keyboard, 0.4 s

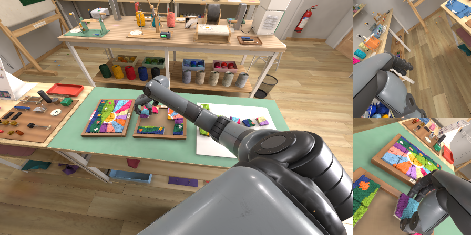R -183 574 513, 0 100 0, -99 0 13, 45, tips 16 15 123, 26 76 124, 6 77 125, -14 43 56. L -632 323 46, 0 100 -1, 99 0 15, 96, tips 17 13 122, 29 -106 123, 6 -107 125, -18 -107 121. Base. Head -31 50. Camera 631, 0 77 64, 100 0 0

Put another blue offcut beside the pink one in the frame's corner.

R> f9 w1 q1 x15
